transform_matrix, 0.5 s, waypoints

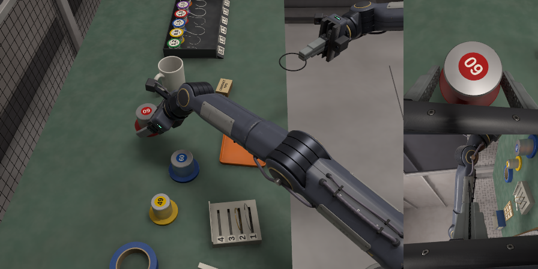R 612 -114 248, 12 99 0, 0 0 -100, 1. L 852 237 103, 67 26 -70, 36 -93 0, 85. Camera 175 588 938, 50 -39 -78, -69 -72 -8
right matrix: 0.993 -0.001 0.119 0.612 -0.119 -0.001 0.993 -0.114 -0.001 -1.000 -0.001 0.248; gripper: 0.001
left matrix: 0.650 0.364 0.667 0.852 0.255 -0.932 0.260 0.237 0.716 0.001 -0.699 0.103; gripper: 0.085

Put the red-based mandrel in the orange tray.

right matrix: 0.993 -0.001 0.120 0.612 -0.120 0.000 0.993 -0.113 -0.001 -1.000 0.000 0.249; gripper: 0.000
left matrix: 0.682 -0.209 0.701 0.757 -0.143 -0.978 -0.153 0.173 0.717 0.004 -0.697 0.134; gripper: 0.075
